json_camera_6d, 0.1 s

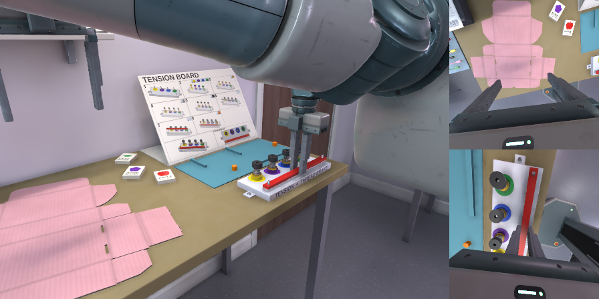R 211 52 837, 0 94 35, 68 25 -68, 18. L -293 -73 508, 0 94 35, 80 -21 56, 128. Base. Camera 380, 0 -94 -35
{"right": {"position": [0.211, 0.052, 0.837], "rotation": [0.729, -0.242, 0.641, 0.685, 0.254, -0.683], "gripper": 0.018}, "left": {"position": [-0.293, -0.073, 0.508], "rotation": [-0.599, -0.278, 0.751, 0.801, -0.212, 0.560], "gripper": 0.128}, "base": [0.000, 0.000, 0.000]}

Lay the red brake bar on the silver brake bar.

{"right": {"position": [0.211, 0.053, 0.837], "rotation": [0.729, -0.243, 0.640, 0.685, 0.254, -0.683], "gripper": 0.030}, "left": {"position": [-0.292, -0.073, 0.508], "rotation": [-0.599, -0.279, 0.751, 0.801, -0.211, 0.561], "gripper": 0.128}, "base": [0.000, 0.000, 0.000]}
